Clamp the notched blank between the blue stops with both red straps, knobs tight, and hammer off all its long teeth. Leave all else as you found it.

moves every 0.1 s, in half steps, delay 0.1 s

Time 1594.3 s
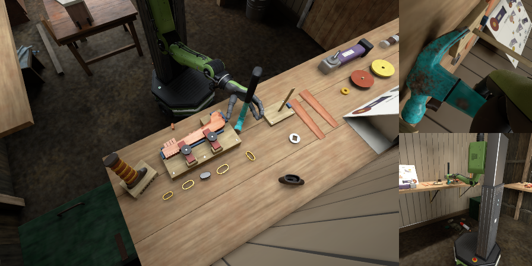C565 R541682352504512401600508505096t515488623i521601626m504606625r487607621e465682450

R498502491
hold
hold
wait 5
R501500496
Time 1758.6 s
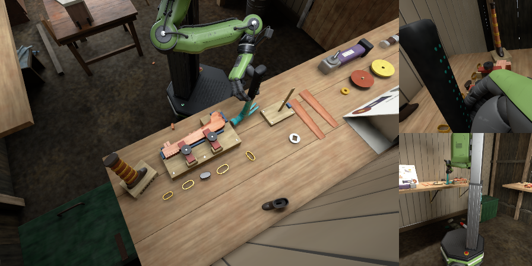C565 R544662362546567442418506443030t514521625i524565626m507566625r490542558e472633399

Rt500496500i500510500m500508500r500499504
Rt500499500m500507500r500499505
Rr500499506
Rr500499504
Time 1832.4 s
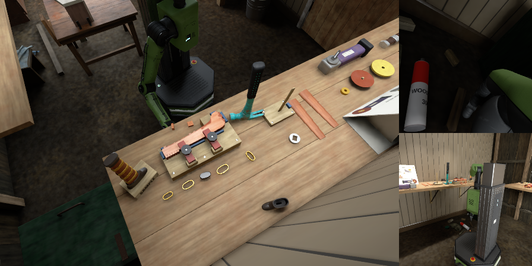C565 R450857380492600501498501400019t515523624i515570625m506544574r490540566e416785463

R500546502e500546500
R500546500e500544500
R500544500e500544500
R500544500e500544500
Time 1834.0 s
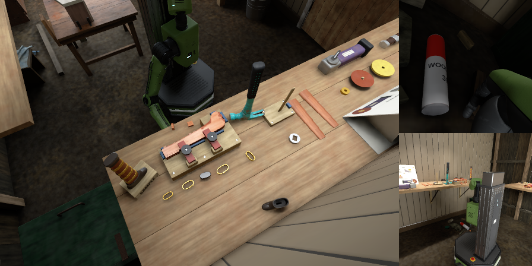C565 R450887380492600500498500400019t515523624i515570625m506544574r490540566e415815463

R500502500
hold
Rt500498500i500502500
R498516498499504492500t500497500i500503500
R498540496496512481500
R496558496497520474500
R494562497495522469500
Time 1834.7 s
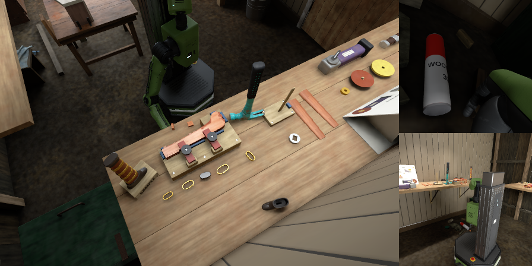C565 R450893380501600499492499400023t515521624i515573625m506544574r490540566e417816463

R494556501495522469500
R493550507497520472500
R495532506498514482500
R498514502499506492500
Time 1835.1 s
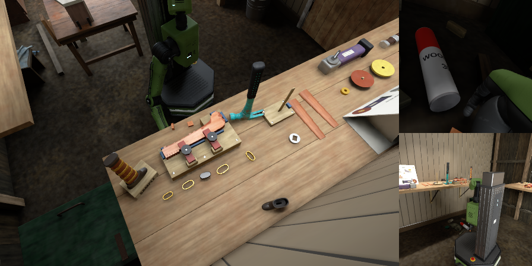C565 R450903380519598495478500402023t515520624i515573625m506544574r490540566e420817464

hold
hold
R498508500
R498516500498500498500
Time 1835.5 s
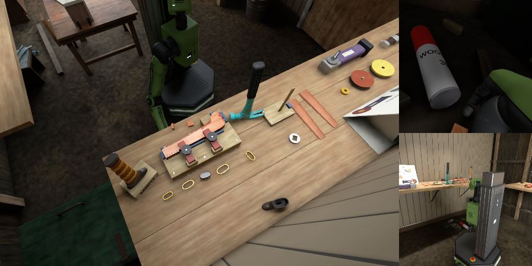C565 R449905380523597494476500403023t515520624i515573625m506544574r490540566e422817463

R500520500498500496500
R500518500
R500512500
R500508502500500500500
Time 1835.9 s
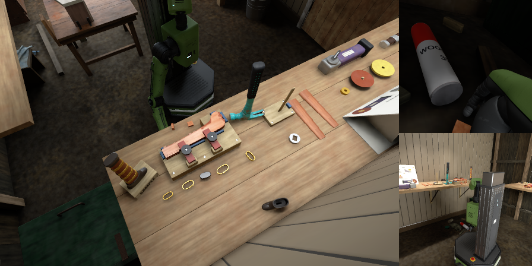C565 R450908380525597494476500403024t514520624i515573625m506544574r490540566e424817462

Rt501504500i500496500
hold
Rt501504501i500495500
Ri500494500
Rt501505500i500494500
Rt501505500i500495500
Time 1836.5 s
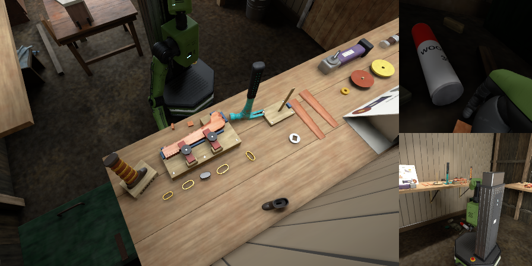C565 R450908380525597494476500403019t513522624i515569626m506544574r490540566e424817462

Rt502505500i500494500
Rt502505500i500494500
Rt502505500i500494500
Rt502506500i501494500
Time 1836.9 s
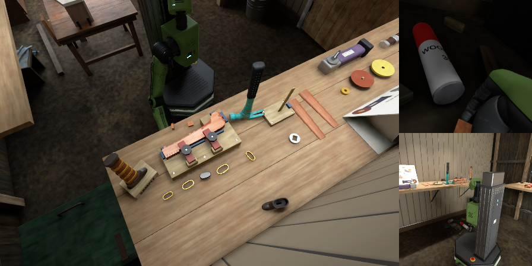C565 R450908381525597494476500403014t513524624i515562626m506544574r490540566e424817463

Ri501494500
Rt502504500i500498500
Rt503506499i501495498m500500499
Rt503511498i502491496m500500497r500500497
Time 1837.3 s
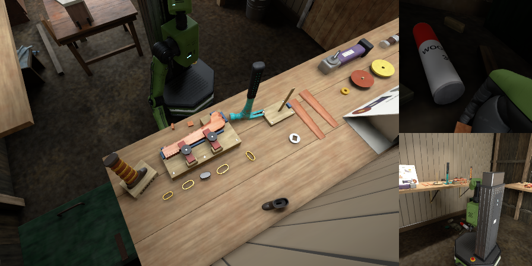C565 R450908381525597494476500403012t513524625i516558626m506544574r490540566e424817463

hold
Rm500500497r500500497
Rm500500497r500500497
Ri500493498m500500497
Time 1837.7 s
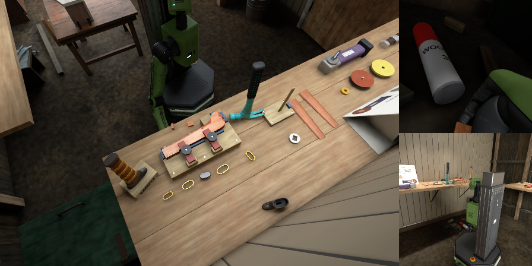C565 R450908381525597494476500403011t513524624i517556625m506544571r490540562e424817463

R492508495m500500497r500500497
hold
Rt503511498m500500497r500501497
hold
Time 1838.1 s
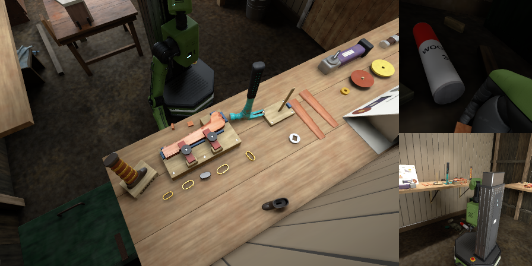C565 R450908381525597494476500403011t513524624i516557625m506544567r490540559e424817463

R492502495m500500497r500501498
R492496495500500502500
R495488493m500501498r500501499
R497482494500500504500t501510498i501493498r500502499
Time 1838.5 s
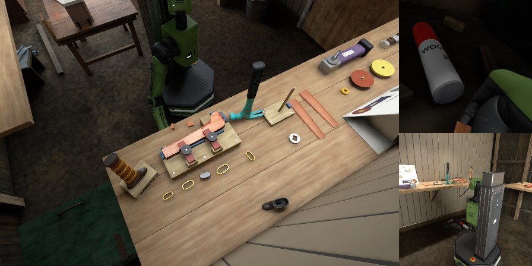C565 R450908381524597495476501403011t514525624i516557625m507544564r490541557e423817463

R498480498t501506499i501495499m500501500r500501501
R500478504500498504500m500499502r500500502
R505466513499492508500m500499503r500499503
R512452521501486514500m500499503
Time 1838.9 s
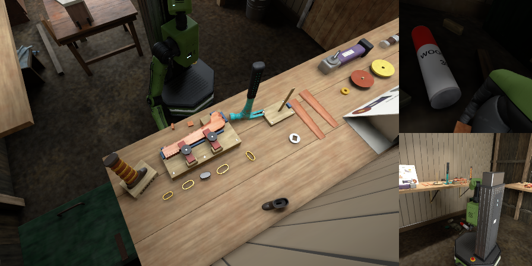C565 R450903381521598495477500403011t514525624i516558626m507544565r490542558e419817465

R519438530502480518500
R522426536502478522500
R524420541502476524500
R526420541502474524500t500507498i501492497
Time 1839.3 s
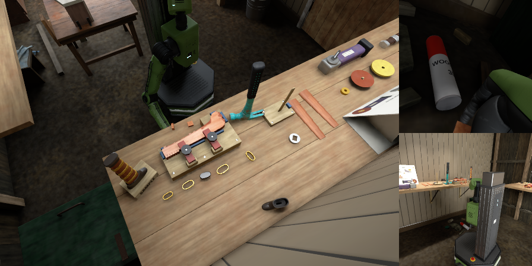C565 R452891386510599498489499401011t514525624i516558626m507544567r490542559e412815469

R524430539502476522500t500508498m500500499
R521444532502482516500t500509498i501491497m500500498r500500499
R512468519501490510500t500511498r500501498
Rt501509499i501492498m500501498
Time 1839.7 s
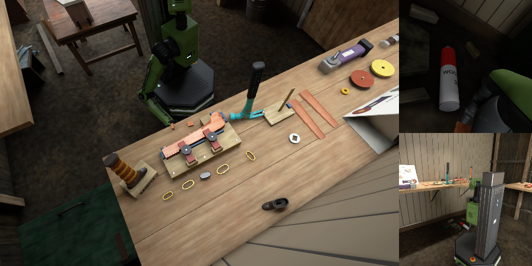C565 R457875394494600499506500400011t513525624i516557626m507544566r490542559e406813472

Rt501506499i501494498
Rt501505499i501494498m500500501r500499501
Rm500499502r500499502
R502500500500500500500m500499503r500499502
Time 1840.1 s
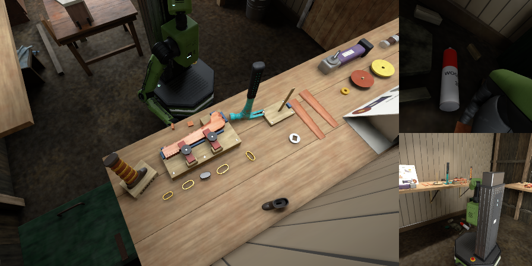C565 R457875395493600500507500400011t513525624i516558626m507545565r490542558e406814472

hold
R500494500
R500488500e498488500
R500480500e500478500
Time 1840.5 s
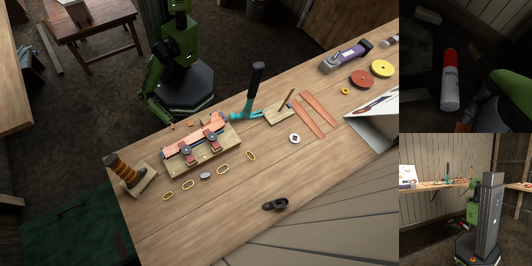C565 R457874395493600499507500400011t513525624i516558626m507544568r490542559e406813472

R500474500e500470500
R500468500e500466500
R500462500e498460500
R500454500e498456500
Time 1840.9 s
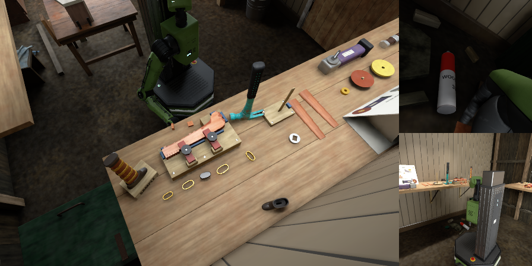C565 R457868395493600500507500400011t513525624i516558626m507544568r490542559e406806472

R498448500e496454500
R498444500e494452497
R500448500e498452500
R500452500e500454500
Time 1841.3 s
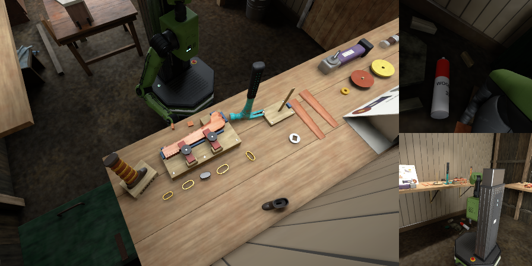C565 R457857395493600499507500400011t513525624i516558626m507544568r490542559e406796472

R500454498e500454500
R500452498e498454500
R500452500e498454500
R500452500e498454500
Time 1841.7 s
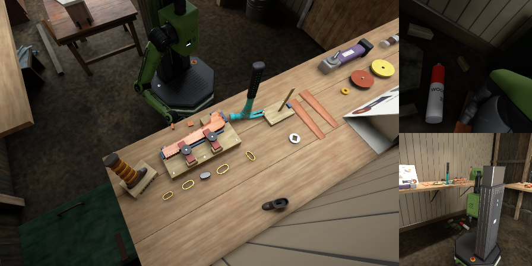C565 R457847395493600499507500400011t513525624i516558626m507544568r490542559e406786472

R498454500e498454500
R500454500e500454500
R500452500e498454500
R500452500e498454500
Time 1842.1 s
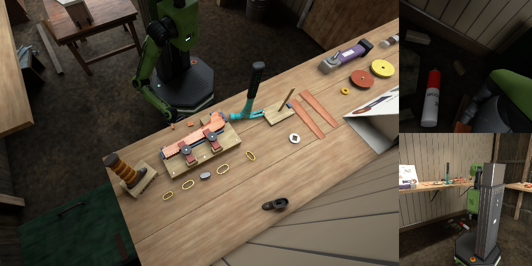C565 R457839395493600499507500400011t513525624i516558626m507544568r490542559e406778472

R500452498e498454500
R500452500e498454500
R500450500e498454500
R500454500e498454500
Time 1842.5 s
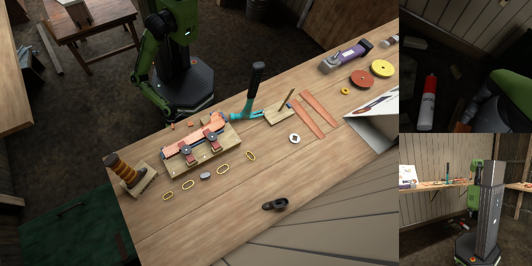C565 R457829395493600499507500400011t513525624i516558626m507544568r490542559e406768471

R500454500e498454500
R500452500e498454500
R500450500e498452500
R500452500e498454500
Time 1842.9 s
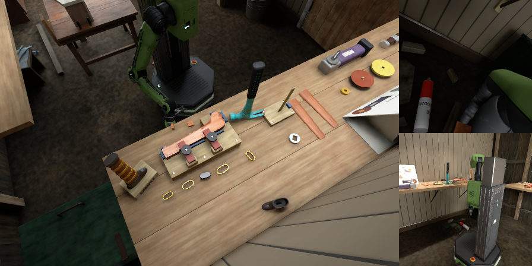C565 R457817395493600499507500400011t513525624i516558626m507544568r490542559e406756472

R500452500e498454500
R500452500e498454500
R500454500e498454500
R500454498e500454500
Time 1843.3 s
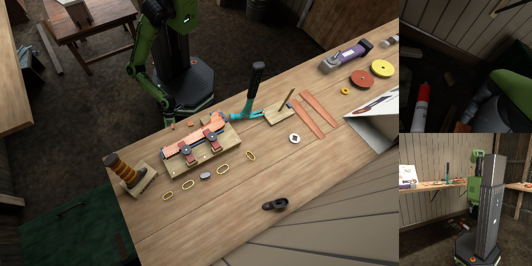C565 R457808395493600499507500400011t513525624i516558626m507544568r490542559e406748472

R500452498e498454500
R500454500e498454500
R498454500e498454500
R498452500e498454500
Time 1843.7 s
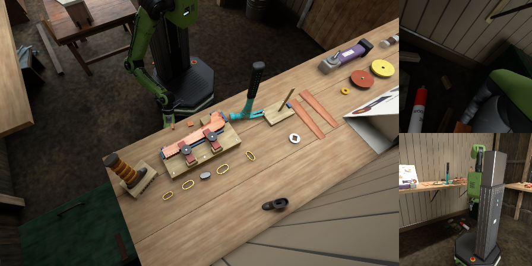C565 R457798395493600499507500400011t513525624i516558626m507544568r490542559e406736472

R500452500e498454500
R500452500e498454500
R500452500e498454500
R500452500e498454500
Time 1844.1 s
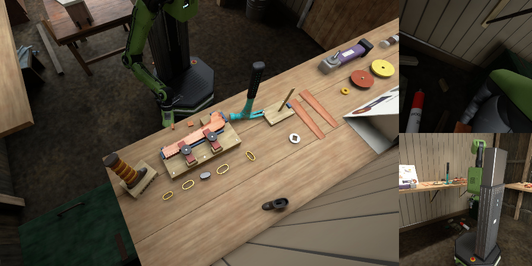C565 R457789395493600499507500400011t513525624i516558626m507544568r490542559e406729472

R500456500e500454500
R500460500e502456502
R500466500e504460502
R500474500e502470500
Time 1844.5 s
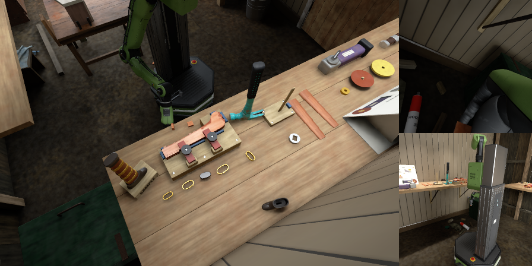C565 R457779395493600499507500400011t513525624i516558626m507544568r490542559e406717472

R500482500e500480500
R502488500e500488500
hold
hold
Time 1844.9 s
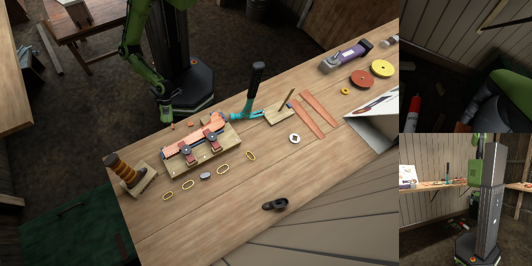C565 R457775395493600500507500400011t513525624i516558626m507544568r490542559e407714472

hold
R507472493498500504500
R512442485495498506500
R516414478495498510500
R518400478495498514500
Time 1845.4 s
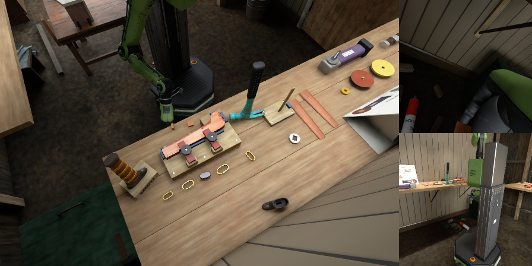C565 R458768393491600497508498400011t513525624i516558626m507544568r490542559e406713468

R520390478493498513500
R518388480493498513500
R516386484493498511500
R514386483493498511500
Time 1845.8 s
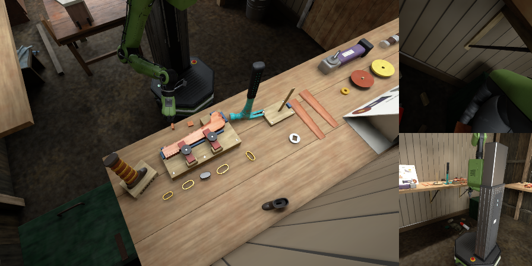C565 R462745388481598492510494401011t513525624i516558626m507544568r490542559e410710459

R514388481491498511500
R512388479491498509500
R513390473491498509500
R515392467493498507500
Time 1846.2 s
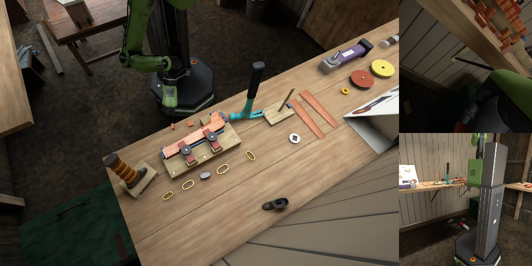C565 R464721384475596485512488401011t513525624i516558626m507544568r490542559e416707448

R518396460493498505500
R519400450495498506500
R525412436502496504500
R534430423510494503500
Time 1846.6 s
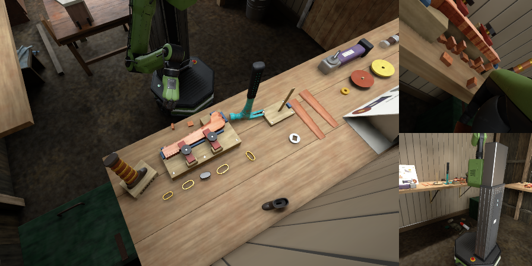C565 R468700374471594482514485402011t513525624i516558626m507544568r490542559e430700435

R543462412516492502500
R549492409520490500500
R546520420516492498500t500507498r500500501
R537534437509494495500t500508499i501493498m500500499
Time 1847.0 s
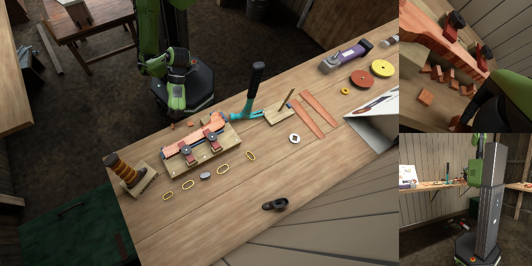C565 R477694357471595492519498402011t513525624i516558626m507544568r490542559e448692425

R522538464t500509498i501492497r500500499
R509532487i502491497m500501498r500501498
R500530498i501492497m500501498r500501498
R500526500t502506499i501495499m500500499
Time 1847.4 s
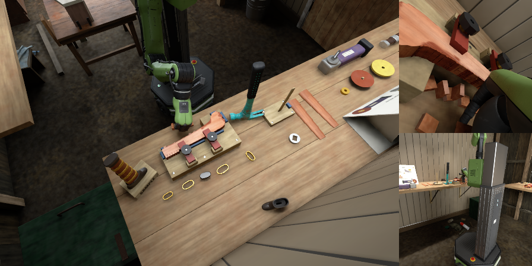C565 R481700350473596494521500402011t512525624i516558626m507545566r490542559e450692426

R500516500500500500500m500499501r500499501
hold
Rm500500502r500499502
hold
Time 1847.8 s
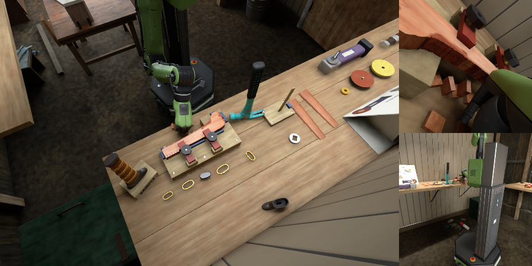C565 R481703350473596494521500402011t513525624i516558626m507544567r490541559e450693426

hold
hold
Rt500503500i500497499
Rt499500500i500499500
R500502500t500499500i500502500
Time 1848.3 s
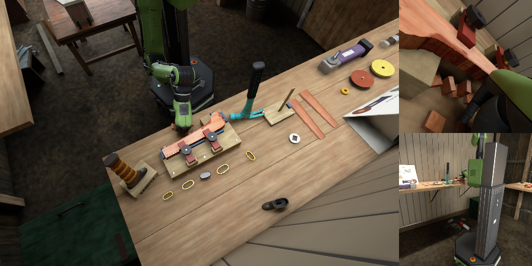C565 R481703350473596494521500402011t513525624i516558626m507544568r490541560e449693426

Rt500498500i500503500
Rt501497500i500505500
Rt501493500i499513500m500500501r500500501
Rt502495500i499516500m500499503r500499503
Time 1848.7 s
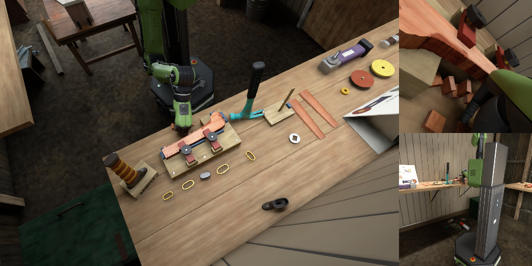C565 R481703350473596494521500402016t513522625i516560626m507544568r490541560e449693427

Rt501499500i499515499m500499504r500499504
Rt501504500i499509499r500499504
Ri500503500m499500503
R500492502t501505500i500496501
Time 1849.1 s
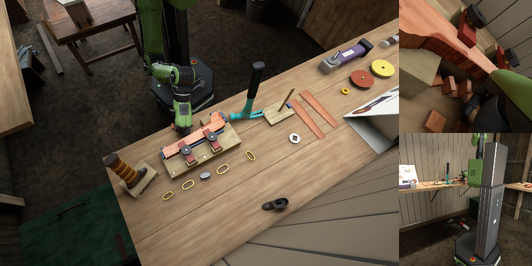C565 R481703350473596494521500402026t514519625i515577625m507543572r490540565e449693427

R500474502i500494501r500500501
R497458506i500495500m500500501
R497450510500500502500t500499500
R494444519500498504500t500499500
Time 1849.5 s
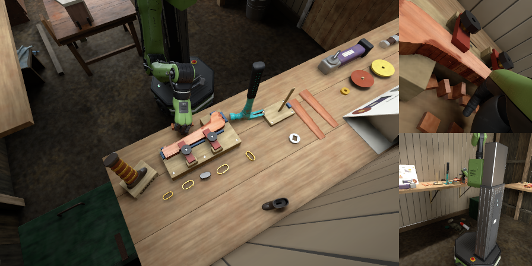C565 R481697351473596494521500402019t515523625i515572626m506543574r490540566e450691425

R489436533497494506500
R488438543497494508500
R488446541499494508500
R491462527499496506500
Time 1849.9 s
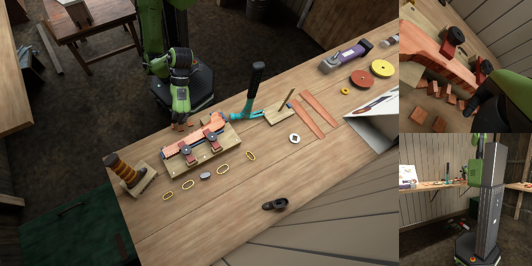C565 R479685358470595491525499403020t515522625i515572625m506543574r490540566e450688423

R495482512
hold
R500500500500500500500
hold
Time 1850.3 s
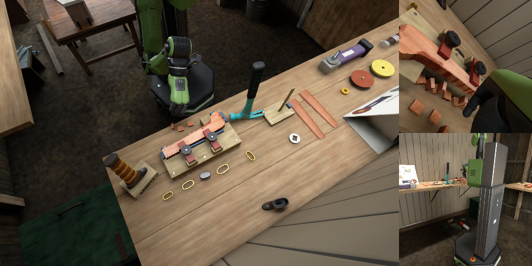C565 R478681360468594490526499404020t515522625i515572625m506543574r490540566e450688423

R502498500
R500494500e500494500
R500486500e500484500
R500476500e500476500
R500470500e500468500
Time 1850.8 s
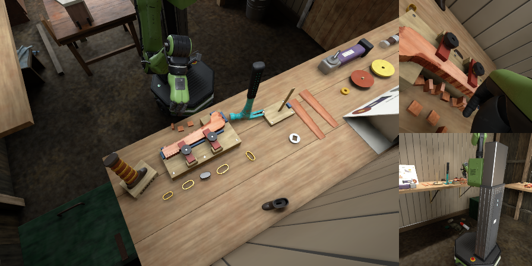C565 R478678360468594491526499404020t515522625i515572625m506543574r490540566e450685423

R500462500e500462500
R500456500e502456500
R500448500e502452498
R502446500e504450496
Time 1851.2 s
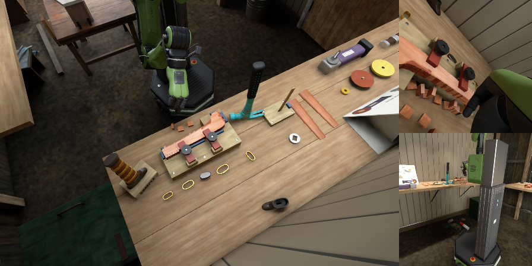C565 R478669360468594491526499404020t515522625i515572625m506543574r490540566e450676422

R502452502e502454498
R500456502e500456500
R500456500e500456500
R500456500e500456500
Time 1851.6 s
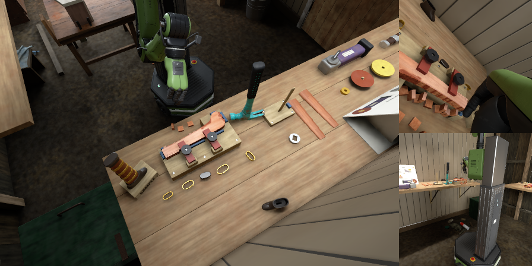C565 R478659360468594491526499404020t515522625i515572625m506543574r490540566e450666422

R502456500e500456500
R500454500e500454500
R500454500e500454500
R500452500e500454500
